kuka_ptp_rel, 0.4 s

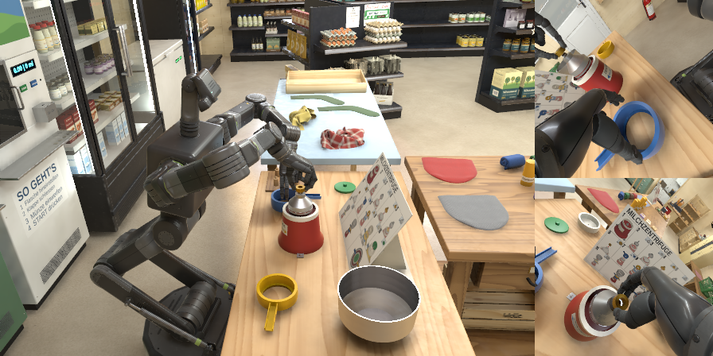R joints 132 26 -101 120 -100 69 -102, 440 -1 222, 0 0 -100, 94 34 0, 25, tips 15 25 124, 24 64 126, 7 66 125, -10 42 56, -22 42 51. L joints 109 81 -105 133 108 -53 -36, 336 216 82, 0 0 -100, -17 98 0, 96, tips 15 12 123, 24 -106 124, 6 -106 126, -10 -40 66, -21 -39 59. Torso joints 174. Base. Camera 678 -1235 922, -24 85 -47, 97 25 -4

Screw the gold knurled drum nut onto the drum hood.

R: PTP_REL {A1 -0.69, A2 -0.16, A3 -0.67, A4 0.32, A5 -1.26, A6 -0.44, A7 0.73}
R: GRIP(10.4)
